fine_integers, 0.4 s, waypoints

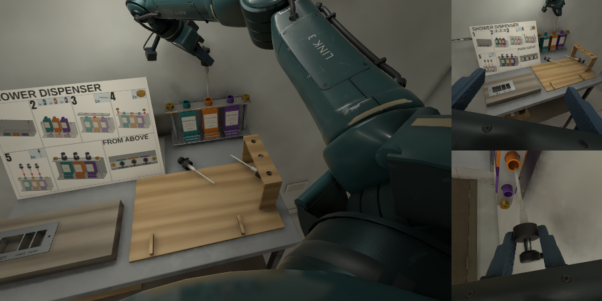R 614 -414 299, -2 -69 -72, 100 -3 1, 32. L 261 330 405, 62 -72 -32, -79 -59 -18, 110. Base. Head -40 44. Camera 92 -53 535, 55 -46 -69, -64 -77 0
61371,-41355,29924,18078,17456,-7146,3194,26145,33049,40511,19709,-11437,15435,11000,0,0,0,-6992,7662

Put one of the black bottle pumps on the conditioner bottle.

61341,-41267,23552,18110,17319,-7142,0,26159,33045,40514,19709,-11438,15435,11000,-1,0,1,-6990,7662
